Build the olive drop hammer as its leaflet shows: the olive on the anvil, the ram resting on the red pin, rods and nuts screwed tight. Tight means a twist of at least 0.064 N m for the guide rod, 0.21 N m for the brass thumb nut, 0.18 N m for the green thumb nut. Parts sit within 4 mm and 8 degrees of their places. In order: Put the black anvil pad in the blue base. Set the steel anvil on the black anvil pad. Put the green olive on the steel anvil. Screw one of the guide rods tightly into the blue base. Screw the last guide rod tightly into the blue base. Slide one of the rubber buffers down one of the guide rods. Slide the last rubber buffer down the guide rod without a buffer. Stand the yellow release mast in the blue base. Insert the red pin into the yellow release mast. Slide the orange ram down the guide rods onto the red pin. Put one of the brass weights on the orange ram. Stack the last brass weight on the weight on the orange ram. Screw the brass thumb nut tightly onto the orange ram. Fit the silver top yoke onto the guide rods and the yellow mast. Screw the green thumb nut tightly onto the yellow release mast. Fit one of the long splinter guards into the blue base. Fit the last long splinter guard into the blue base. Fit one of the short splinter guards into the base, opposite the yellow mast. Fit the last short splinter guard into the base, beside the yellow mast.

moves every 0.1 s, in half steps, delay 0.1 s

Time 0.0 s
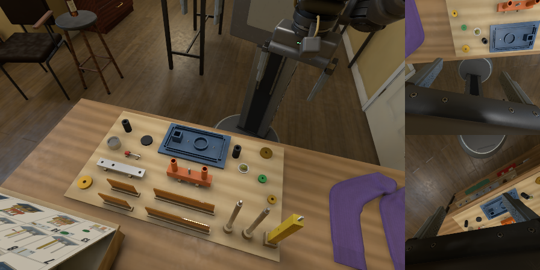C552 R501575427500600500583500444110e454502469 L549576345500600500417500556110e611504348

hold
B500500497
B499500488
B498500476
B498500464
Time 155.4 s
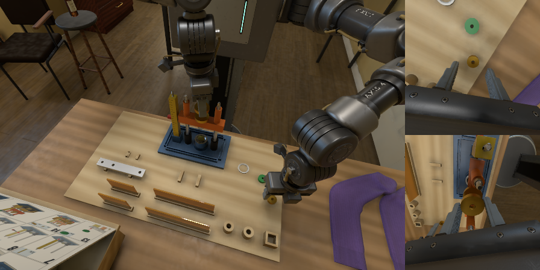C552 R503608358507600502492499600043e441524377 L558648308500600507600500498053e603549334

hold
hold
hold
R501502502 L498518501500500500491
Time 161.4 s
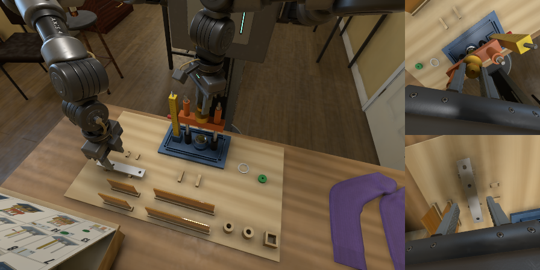C552 R437644335500600501528500596053e411543382 L503608359492600497454499589027e564522342

hold
hold
L500504500
L501510502
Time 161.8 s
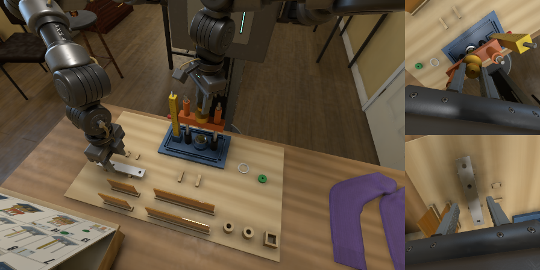C552 R437645335500600500528500596053e411544382 L503608359492600497454499589027e564522342

L501518502
L501522502
L500516500
hold
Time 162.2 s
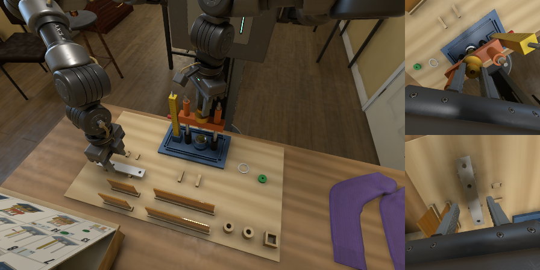C552 R437644335500600500528500596053e411544382 L503611359492600497454499589027e563525341

hold
L500502500500548500500
L500502500500598500500
L500502500498626501500e512496499
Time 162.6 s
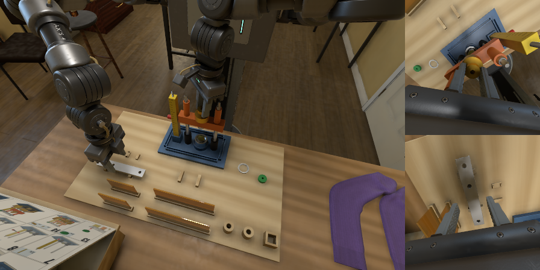C552 R437644335500600500528500596053e411544382 L503611359492600498472499596027e565525341

L500502500498632501500
L500502500498630501500
L500502500497630500500e495488506
L500502500497630500500
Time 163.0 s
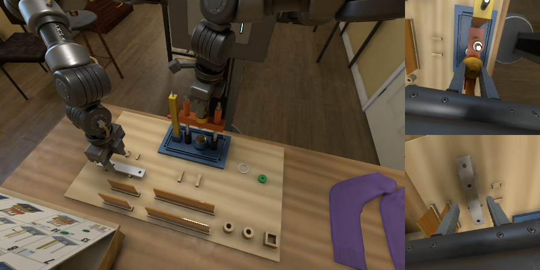C552 R437644335500600500528500596053e411544382 L503611359492600504548500588027e566524341

L500502500497632500500
L500500500498630501500e480478517
L500500500498632501500
L500500500498630501500
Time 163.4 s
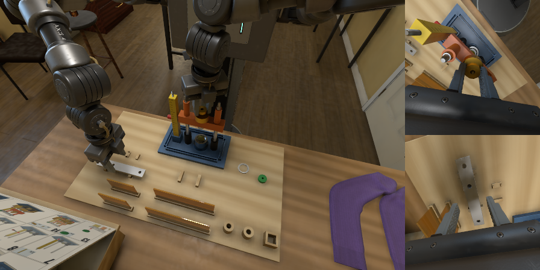C552 R437645335500600500528500596053e411544382 L503611359498600508600502507027e561519344

L500500500497628500500
L500500500498630501500e471472525
L500500500498630501500
L500500500497630502500
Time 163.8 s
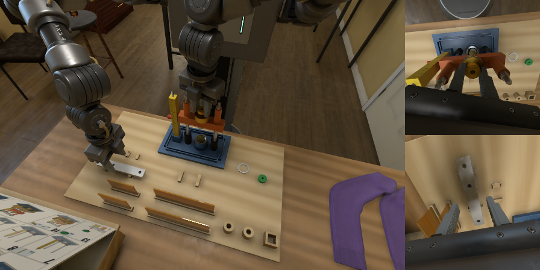C552 R437644335500600500528500596053e411544382 L503611359504600506568502427027e556514349

L500500500498630501500
L500500500498628501500e481472525
L500500500497630500500
L500500500497630500500
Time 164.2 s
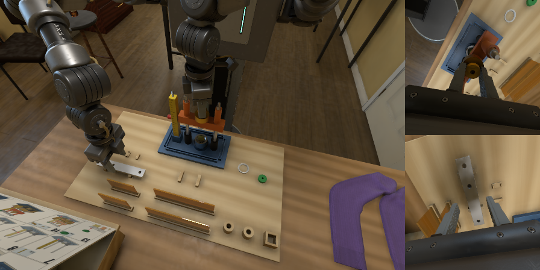C552 R437644335500600500528500596053e411543382 L503611359506600500486500401027e553509354

L500500500498630501500
L500500500498628501500e503480518
L500500500498628501500
L500500500497630500500
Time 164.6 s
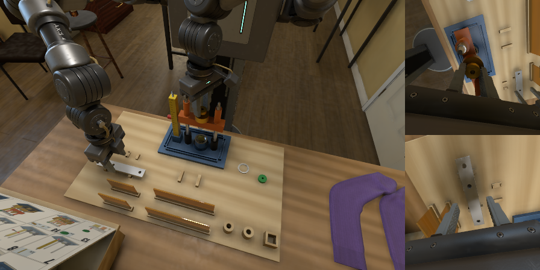C552 R437645335500600500528500596053e411544382 L503611359502600494415499448027e553505357

L500500500497622500500e510486508
L500500500498580501500
L500500500500536500500
hold
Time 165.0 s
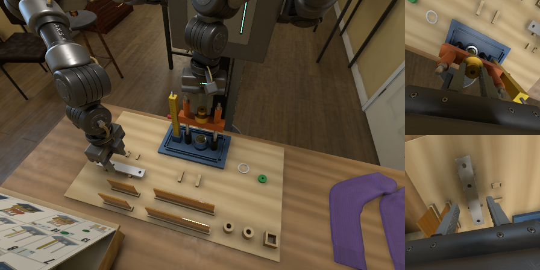C552 R437644335500600500528500596053e411544382 L503612359497600493401498514027e555503358

R500500500
hold
L500500500500500500510
L500500500500500500508
hold
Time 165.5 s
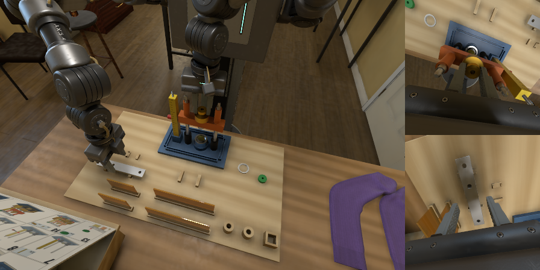C552 R437644335500600500528500596053e411544382 L503612359497600493401498515029e555503358

hold
hold
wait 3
L500500500504454499500
L500500500508408501500
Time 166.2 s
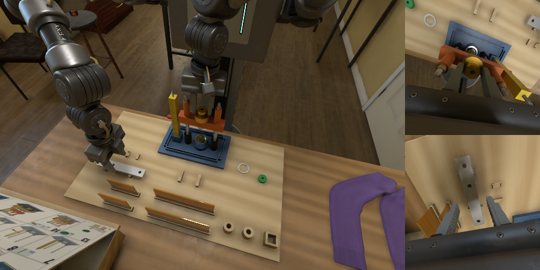C552 R437645335500600500528500596053e411544382 L503612359498600493401498513035e555504357

L500500500511384502500e509518481
L502500499511382505500
L502500499508380504500
L500500500504380502500e510516483
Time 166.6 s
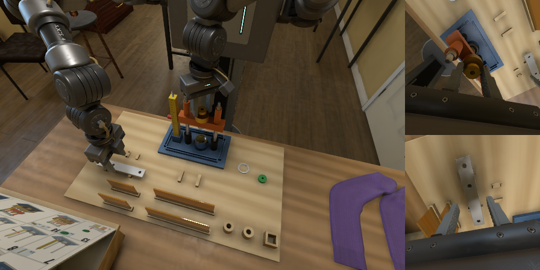C552 R437645335500600500528500596053e411544382 L503612359499600499420498439035e557508353

L500500500503380500500
L498500501502380499500
L498500501503380500500e505514489
L500500500502380499500
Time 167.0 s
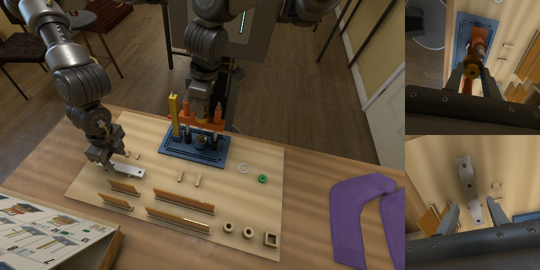C552 R437645335500600500528500596053e411544382 L503612359499600500491500400035e558511350

L502500499502380499500
L501500502502380499500
L500500500501380502500e505514489
L500500500500380500500
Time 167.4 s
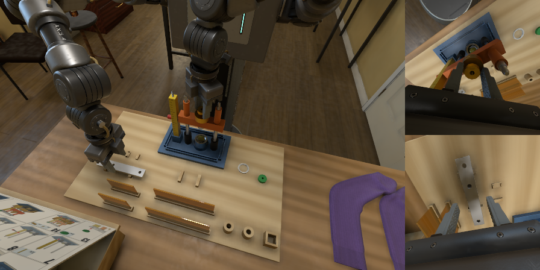C552 R437645335500600500528500596053e411544382 L503612359499600500567501426035e559514348

L500500500502380499500
L498500501503380500500
L500500500503380500500e504512492
L503500500502380499500
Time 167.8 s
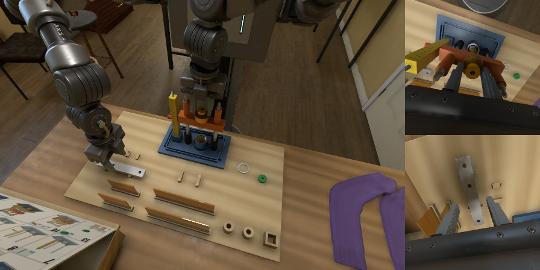C552 R437645335500600500528500596053e411544382 L503612359498600500600502498035e560517346

L501500502502378499500
L498500501502380499500
L500500500502382499500e501514492
L502500499502380499500
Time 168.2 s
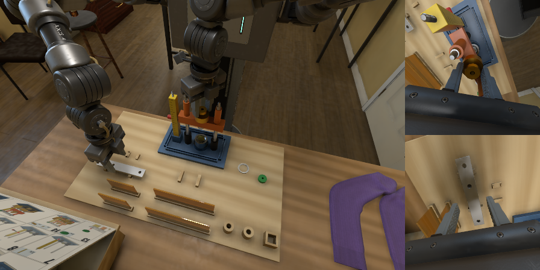C552 R437644335500600500528500596053e411544382 L503612359498600500576501565035e560520345

L501500502503380500500
L500500500503382500500e503512493
L500500500502384499500
L500500500502390499500
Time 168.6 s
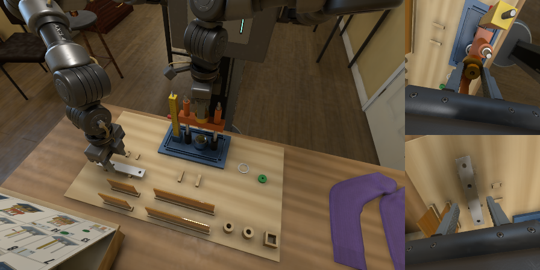C552 R437644335500600500528500596053e411543382 L503612359498600500494499600035e560523343

L500500503500430500500
L500500500500470500500
hold
hold
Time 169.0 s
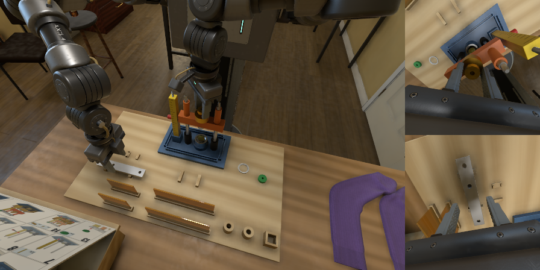C552 R437645335500600500528500596053e411544382 L503612359499600500454499589035e560524342

hold
L500500500500500500487
hold
hold
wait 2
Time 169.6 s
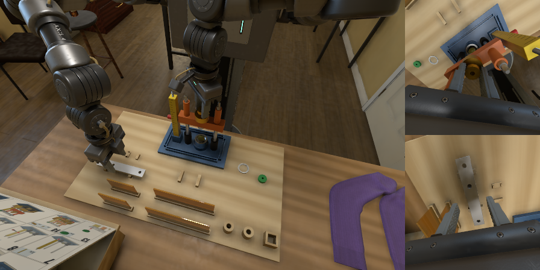C552 R437645335500600500528500596053e411544382 L503612359499600500454499589027e560524342

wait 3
L501498502498550501500
L503498500498600501500e503484508
L503498500498626501500
L503498500497628500500
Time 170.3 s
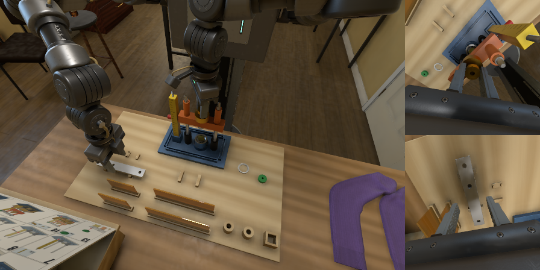C552 R437645335500600500528500596053e411544382 L503612359498600500484499599027e560523343

L502498499497630500500e497482510
L502498499497632500500
L502498499497630500500
L502498499497630500500e498480511
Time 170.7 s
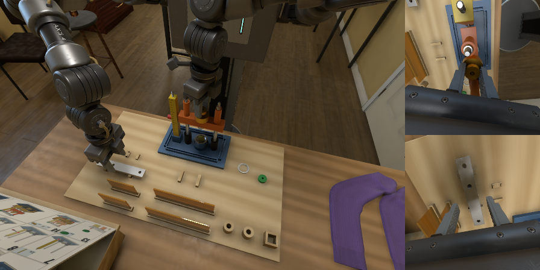C552 R437644335500600500528500596053e411544382 L503612359498600500574501567027e560519345

L502498499497630500500
L502498499498628501500
L502498499498630501500e496480512
L502498499497630502500
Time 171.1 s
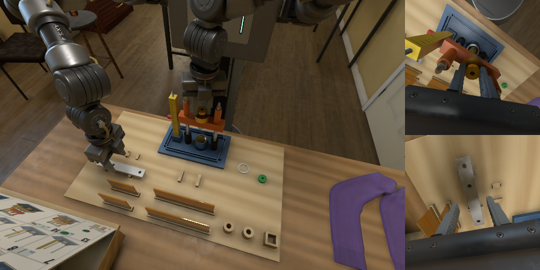C552 R437645335500600500528500596053e411544382 L503612359498600501599502485027e560516347

L500498500496630501500
L500498500496628501500
L499498498498630501500e496480515
L500498500498630501500
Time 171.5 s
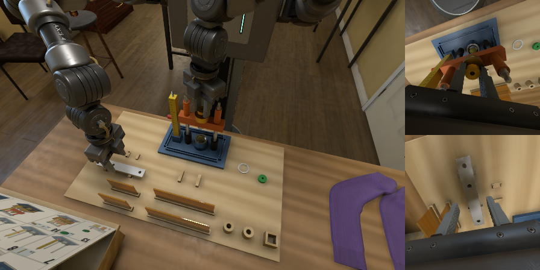C552 R437645335500600500528500596053e411544382 L503612359499600500560501420027e559514348

L500498500498630501500
L500498500498632501500
L500498500498630501500e493482515
L500498500498630501500
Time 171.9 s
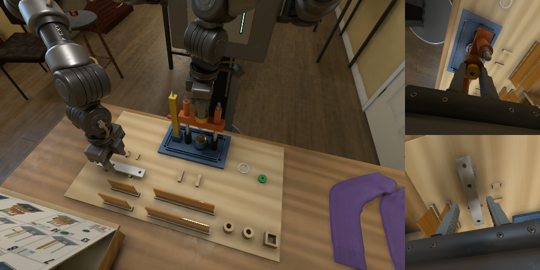C552 R437645335500600500528500596053e411544382 L503612359498600501464500407027e558510351

L500498500498628501500
L500498500498628501500
L500498500498630501500e493480517
L500498500498624501500
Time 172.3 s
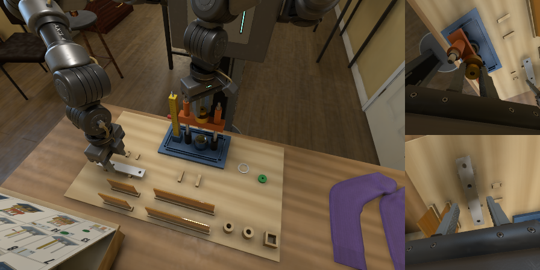C552 R437645335500600500528500596053e411544382 L503612359499600501409499458027e557507353

L501498502498580501500
L501498502498536501500
hold
hold
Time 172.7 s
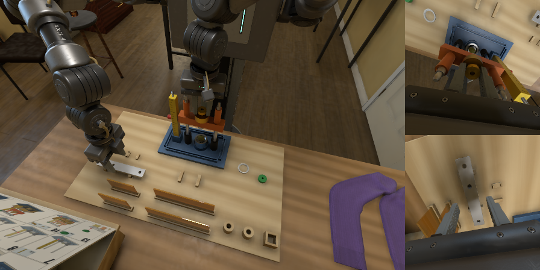C552 R437645335500600500528500596053e411543382 L503612359499600500401499516027e556505355

hold
L500498500500500500510
L500498500500500500509
hold
hold
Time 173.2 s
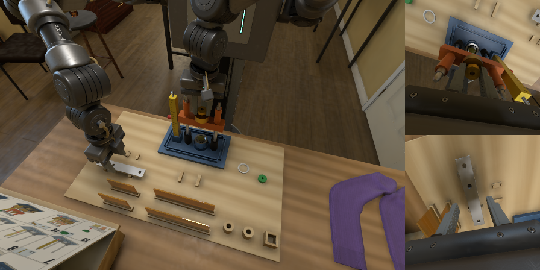C552 R437645335500600500528500596053e411543382 L503612359499600500401499516035e556505356

L501500502
hold
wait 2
L500500500500450500500
L500500500502400499500
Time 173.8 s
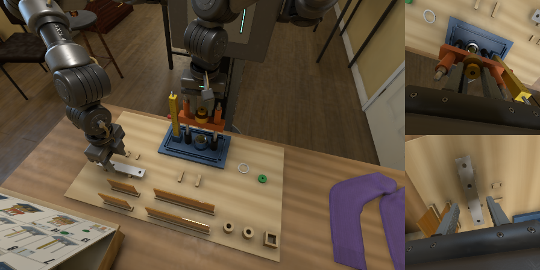C552 R437645335500600500528500596053e411543382 L503612359499600500401499516036e556505356

L500500500503374500500e508514487
L500500500503370500500
L500500500502370499500
L500500500502370499500
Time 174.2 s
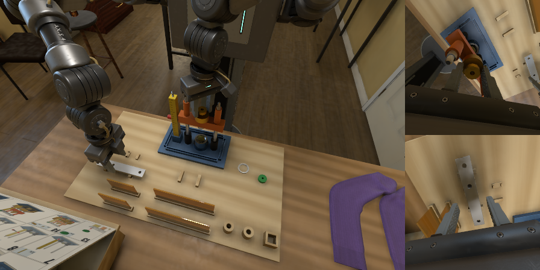C552 R437645335500600500528500596053e411544382 L503612359498600501417499444036e557507353

L500500500500370500500e506514488
L500500500500370500500
L500500500502370499500
L500498500503370500500e505514489
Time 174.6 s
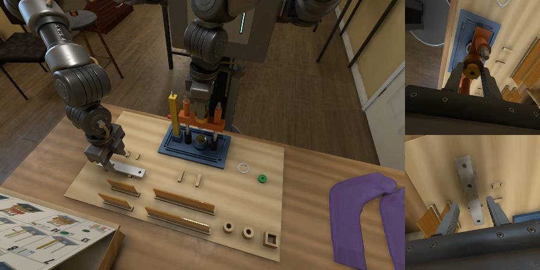C552 R437645335500600500528500596053e411544382 L503612359499600500503500400036e558512350

L500500500503370500500
L500500500502372499500
L501500502502370499500e505514489
L500500500502370499500
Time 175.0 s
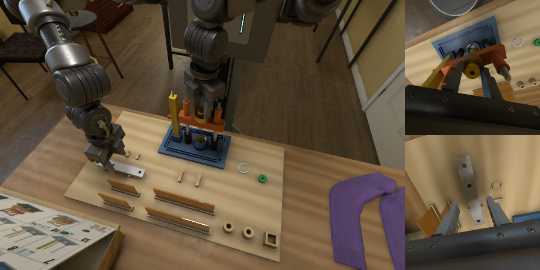C552 R437644335500600500528500596053e411544382 L503612359499600501580501440036e559515347

L500500500502372499500
L500500500502370499500e503514490
L500500500502370499500
L500500500501370502500
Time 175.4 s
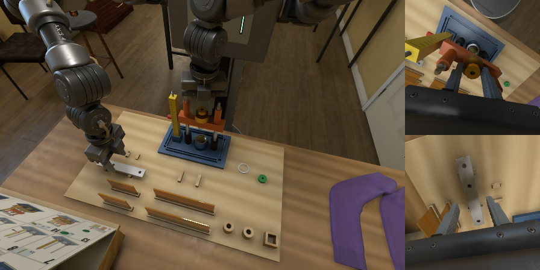C552 R437645335500600500528500596053e411544382 L503612359499600500597501524036e560518345

L501500502503370500500e503516490
L501500502502372499500
L500498500502370499500
L498500501502368499500
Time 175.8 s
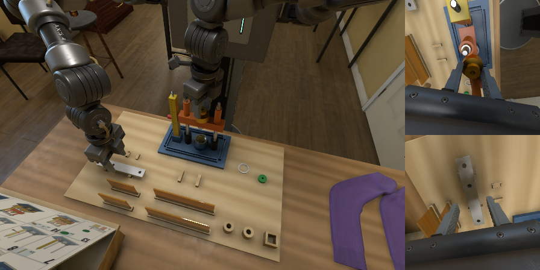C552 R437644335500600500528500596053e411543382 L503612359498600500553501585036e560520344

L500500500503370500500e503514493
L502500499503378500500
L501500502503420500500
L501500502500466500500
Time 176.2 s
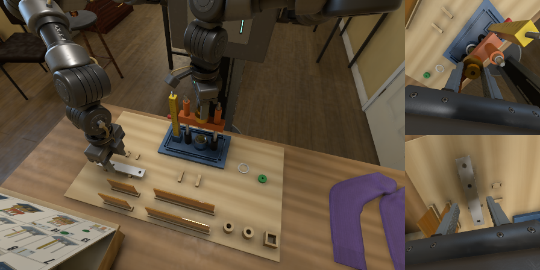C552 R437645335500600500528500596053e411544382 L503612359498600500468499595036e560523342

hold
hold
L500500500500500500500
L500500500
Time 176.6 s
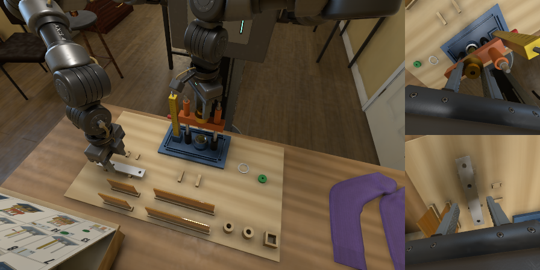C552 R437645335500600500528500596053e411544382 L503612359498600500454499589036e560524342

hold
L500500500500500500487
hold
hold
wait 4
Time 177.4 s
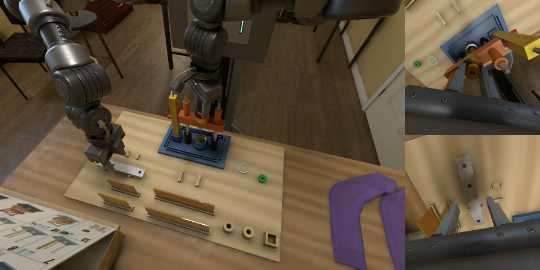C552 R437645335500600500528500596053e411544382 L503612359498600500454499589027e560524342

hold
L500500500500500500495
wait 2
L500500500500550500500
L500500500500600500500e500486507
L500500500498628501500
L500500500498628501500
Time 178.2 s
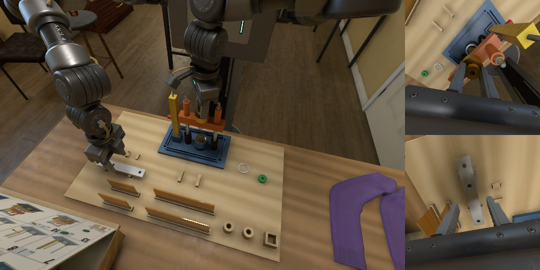C552 R437645335500600500528500596053e411544382 L503612359498600501495499600027e560522343

L500500500497628500500
L500500500497628500500e495480511
L500500500498630501500
L500500500498630501500
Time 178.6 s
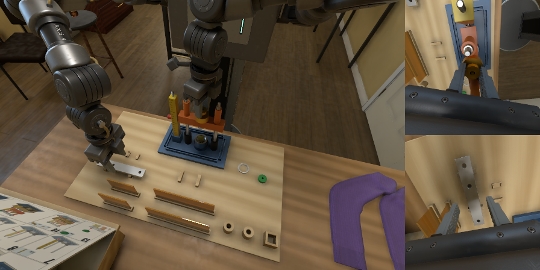C552 R437644335500600500528500596053e411544382 L503612359499600501566500575027e560520344

L500500500498632501500e498482511
L500500500498630501500
L500500500497630502500
L500500500497628502500
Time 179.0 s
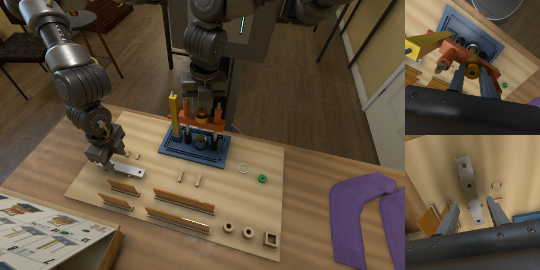C552 R437645335500600500528500596053e411544382 L503612359499600501600501495027e559517346

L500500500498628501500e496480512
L500500500498630501500
L500500500498630501500
L500500500498630501500
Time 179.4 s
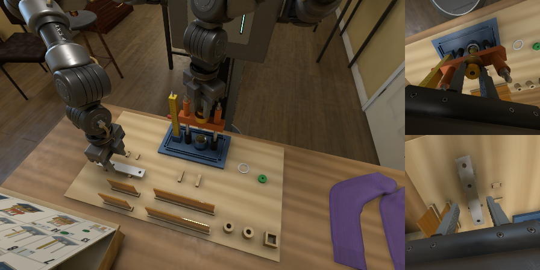C552 R437644335500600500528500596053e411544382 L503612359499600501560501420027e559513348

L500500500498630501500e495480513
L500500500498632501500
L500500500498630501500
L500498500498628501500
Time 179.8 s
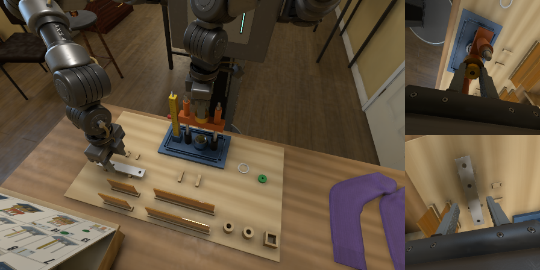C552 R437644335500600500528500596053e411543382 L503612359499600501464500407027e557510351

L500498500498630501500e494482516
L500498500498632501500
L500498500497630502500
L500498500498622501500
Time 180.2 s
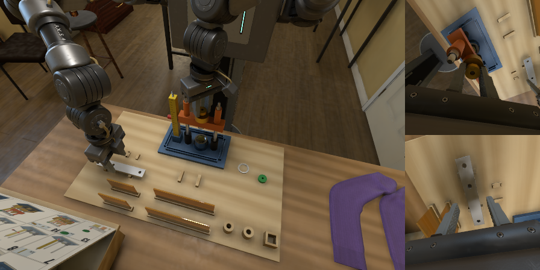C552 R437645335500600500528500596053e411544382 L503612359499600501405499469027e556507354

L500498500498580501500
hold
hold
hold
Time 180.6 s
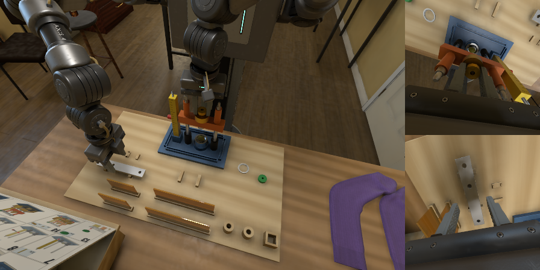C552 R437645335500600500528500596053e411544382 L503612359499600501401498515027e556506355

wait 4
L500496500500500500510
L500496500500502500508
hold
hold
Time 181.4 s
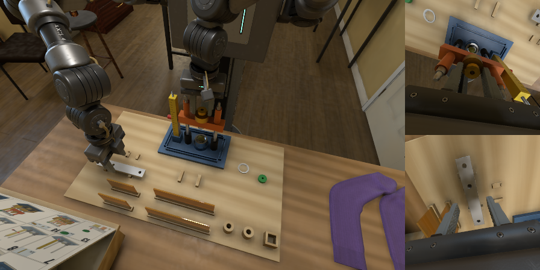C552 R437645335500600500528500596053e411544382 L503612359499600501401499516035e556505355

hold
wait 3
L501502502e498496504
hold
hold
